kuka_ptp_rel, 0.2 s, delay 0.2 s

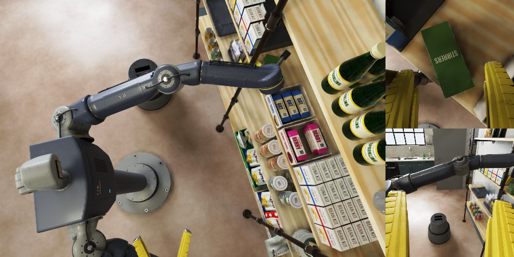R joints 64 37 16 128 -88 102 -11, 337 -231 285, 11 99 -7, 99 -11 -10, 110. L joints 109 6 -113 32 -125 99 38, 884 248 76, 41 41 -82, 70 -71 0, 94. Camera 454 -116 992, 6 22 -97, 97 -24 0

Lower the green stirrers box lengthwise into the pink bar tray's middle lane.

L: PTP_REL {A1 -1.37, A2 0.18, A3 -0.18, A4 0.48, A5 -0.59, A6 -1.36, A7 2.17}
L: GRIP(93.9)
